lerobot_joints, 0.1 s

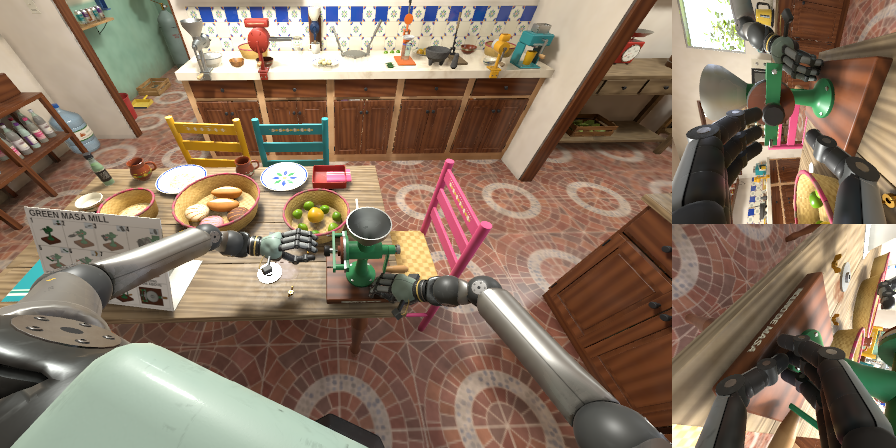R joints 37 21 -55 70 -50 -4 23, 545 55 46, 11 75 -66, 9 65 75, 0, tips 0 -3 141, 23 2 146, 0 9 148, -23 2 146. L joints 20 57 -43 74 -33 52 27, 539 270 155, 36 -92 -16, -6 14 -99, 50, tips 0 35 145, 23 -33 147, 0 -33 147, -23 -33 147. Torso joints 836. Base. Camera 127 31 782, 63 24 -73, 36 -93 0
{"right_j1.pos": 36.6, "right_j2.pos": 20.5, "right_j3.pos": -55.3, "right_j4.pos": 69.9, "right_j5.pos": -50.4, "right_j6.pos": -4.3, "right_j7.pos": 22.6, "right_grip.pos": 0, "right_thumb_x.pos": 0.0, "right_thumb_y.pos": -3.5, "right_thumb_z.pos": 141.1, "right_index_x.pos": 23.0, "right_index_y.pos": 1.9, "right_index_z.pos": 145.7, "right_middle_x.pos": 0.0, "right_middle_y.pos": 9.3, "right_middle_z.pos": 148.3, "right_ring_x.pos": -23.0, "right_ring_y.pos": 1.7, "right_ring_z.pos": 145.5, "left_j1.pos": 19.8, "left_j2.pos": 57.2, "left_j3.pos": -42.9, "left_j4.pos": 74.4, "left_j5.pos": -33.2, "left_j6.pos": 52.2, "left_j7.pos": 27.4, "left_grip.pos": 39, "left_thumb_x.pos": 0.0, "left_thumb_y.pos": 34.6, "left_thumb_z.pos": 145.1, "left_index_x.pos": 23.0, "left_index_y.pos": -32.8, "left_index_z.pos": 146.8, "left_middle_x.pos": 0.0, "left_middle_y.pos": -32.7, "left_middle_z.pos": 146.5, "left_ring_x.pos": -23.0, "left_ring_y.pos": -32.8, "left_ring_z.pos": 146.7, "t1.pos": 835.9, "forward.pos": 0.0, "left.pos": 0.0, "turn_left.pos": 0.0}

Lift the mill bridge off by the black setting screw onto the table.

{"right_j1.pos": 36.2, "right_j2.pos": 20.4, "right_j3.pos": -55.3, "right_j4.pos": 68.4, "right_j5.pos": -49.8, "right_j6.pos": -2.8, "right_j7.pos": 21.5, "right_grip.pos": 0, "right_thumb_x.pos": 0.0, "right_thumb_y.pos": -9.3, "right_thumb_z.pos": 142.9, "right_index_x.pos": 23.0, "right_index_y.pos": 1.3, "right_index_z.pos": 145.7, "right_middle_x.pos": 0.0, "right_middle_y.pos": 5.4, "right_middle_z.pos": 146.9, "right_ring_x.pos": -23.0, "right_ring_y.pos": 2.0, "right_ring_z.pos": 145.7, "left_j1.pos": 17.3, "left_j2.pos": 53.0, "left_j3.pos": -40.5, "left_j4.pos": 72.4, "left_j5.pos": -30.2, "left_j6.pos": 57.3, "left_j7.pos": 26.7, "left_grip.pos": 40, "left_thumb_x.pos": 0.0, "left_thumb_y.pos": 34.5, "left_thumb_z.pos": 145.1, "left_index_x.pos": 23.0, "left_index_y.pos": -32.3, "left_index_z.pos": 146.7, "left_middle_x.pos": 0.0, "left_middle_y.pos": -32.5, "left_middle_z.pos": 146.5, "left_ring_x.pos": -23.0, "left_ring_y.pos": -32.3, "left_ring_z.pos": 146.7, "t1.pos": 835.4, "forward.pos": 0.0, "left.pos": 0.1, "turn_left.pos": 0.0}
